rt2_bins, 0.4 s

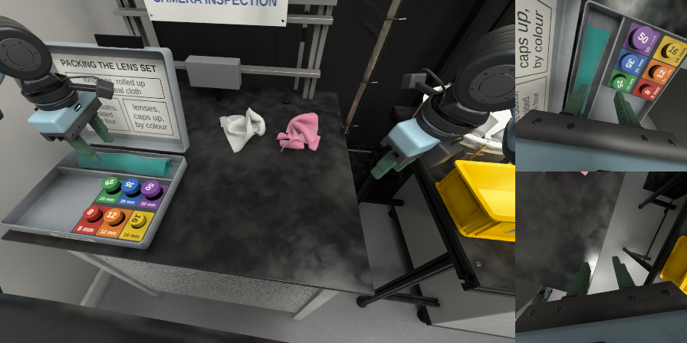R 511 -204 145, 15 8 -98, 50 -86 0, 40. L 501 406 129, 6 0 -100, -99 -9 -6, 50. Base. Head 8 50. Camera 206 11 458, 64 9 -77, 14 -99 0

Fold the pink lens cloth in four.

0 146 161 118 138 109 102 174 125 98 130 114 131 142 147 128 128 128 128 128
